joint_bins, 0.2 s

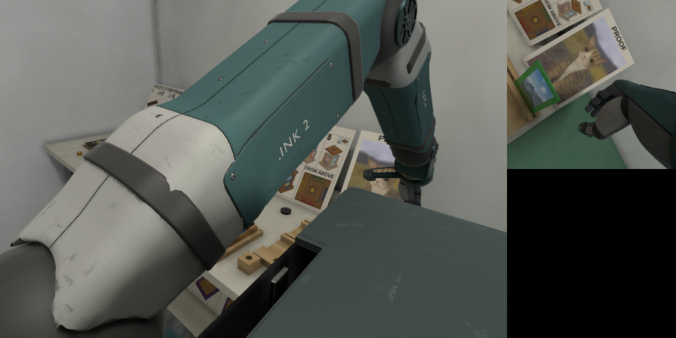R joints 98 52 77 8 -21, -36 -719 166, -23 -11 -97, 15 -99 8, 23, tips 15 28 125, 21 65 125, 4 65 125. Torso joints 745. Base. Camera -94 41 535, 52 -76 -39, -81 -58 5

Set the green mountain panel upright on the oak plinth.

127 128 128 128 128 59 128 128 128 128 128 128 128 128 128 128 133 128 127
